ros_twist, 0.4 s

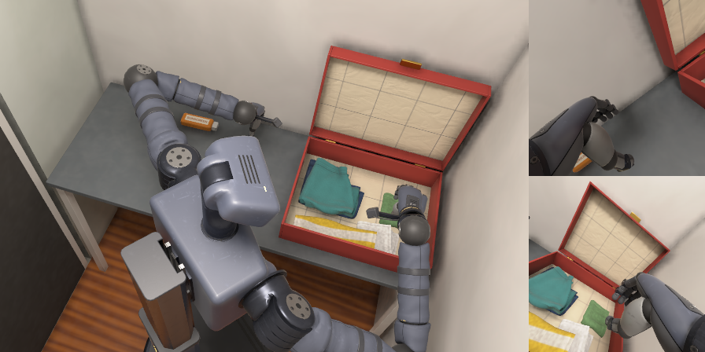R 561 -105 305, 22 22 -95, 75 59 31, 31, tips 15 24 124, 21 69 125, 4 70 126, -13 71 122, -27 72 109. L 451 431 146, 1 2 -100, -78 -63 -2, 78, tips 15 0 124, 21 -94 125, 4 -93 125, -13 -94 122, -28 -95 107. Base. Camera -203 -426 1484, 36 42 -83, 83 -56 7

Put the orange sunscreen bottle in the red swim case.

right_twist: {linear: {x: 0.004, y: -0.006, z: 0.039}, angular: {x: 0.04, y: -0.09, z: -0.02}}
right_gripper: {position: 0.031}
right_thumb: {thumb_x: 0.000, thumb_y: 0.000, thumb_z: 0.000}
right_index: {index_x: 0.000, index_y: 0.000, index_z: 0.000}
right_middle: {middle_x: 0.000, middle_y: 0.000, middle_z: 0.000}
right_ring: {ring_x: 0.000, ring_y: 0.000, ring_z: 0.000}
right_little: {little_x: 0.000, little_y: 0.000, little_z: 0.000}
left_twist: {linear: {x: -0.065, y: 0.165, z: -0.033}, angular: {x: 0.05, y: -0.02, z: 0.03}}
left_gripper: {position: 0.079}
left_thumb: {thumb_x: 0.000, thumb_y: 0.000, thumb_z: 0.000}
left_index: {index_x: 0.000, index_y: 0.000, index_z: 0.000}
left_middle: {middle_x: 0.000, middle_y: 0.000, middle_z: 0.000}
left_ring: {ring_x: 0.000, ring_y: 0.000, ring_z: 0.000}
left_little: {little_x: 0.000, little_y: 0.000, little_z: 0.000}
cmd_vel: {linear: {x: 0.000, y: 0.000}, angular: {z: 0.000}}
